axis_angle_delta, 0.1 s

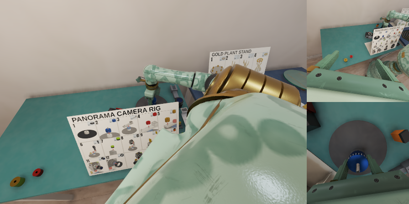R 371 -440 71, -1 0 -100, 31 -95 0, 53. L 490 311 424, 23 -72 -65, -96 -29 -2, 110. Base. Head -54 50. Camera 90 -62 633, 37 -52 -77, -81 -58 0

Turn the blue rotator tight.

right position: 0.1 0.1 0.0; rotation: 0.00 0.00 -1.00 27.5; gripper: 4.4
left position: 0.0 0.0 0.0
base: 0.0 0.0 0.0
